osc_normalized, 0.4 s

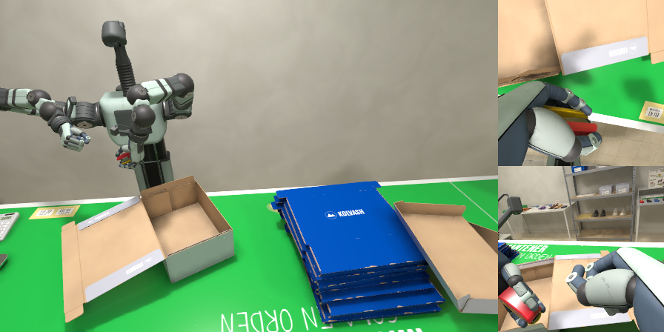R 490 -77 317, 15 83 -54, 98 -18 -1, 0, tips 29 55 86, 18 36 54, 4 34 54, -8 31 50. L 502 5 261, -44 -79 -43, -28 -33 90, 25, tips 12 -25 103, 20 -59 105, 3 -67 105, -13 -58 102. Base. Camera 1448 274 766, -83 16 -53, 20 98 -1

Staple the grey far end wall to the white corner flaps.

[0.002, -0.003, 0.003, 0.009, 0.009, -0.011, 1.00, 0.000, 0.000, 0.000, 0.000, 0.000, 0.000, 0.000, 0.000, 0.000, 0.000, 0.000, 0.000, 0.013, -0.078, 0.037, -0.113, 0.101, 0.035, 0.74, 0.000, 0.000, 0.000, 0.000, 0.000, 0.000, 0.000, 0.000, 0.000, 0.000, 0.000, 0.000, 0.000, 0.000, 0.000]
